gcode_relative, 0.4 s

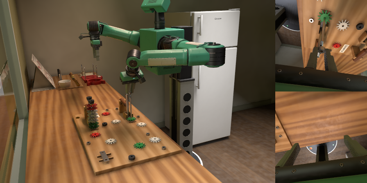R 494 -86 310, 0 0 -100, 0 -100 0, 110. L 412 408 194, 1 -45 -89, 100 6 -2, 17. Base. Camera 768 1620 580, -30 -91 -30, -94 33 -4

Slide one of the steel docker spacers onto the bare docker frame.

T1 G91 G1 X-0.3 Y-0.2 Z0.1
T2 G91 G1 X-0.9 Y1.0 Z-24.6 A0.0 B0.0 C0.0 S0.0
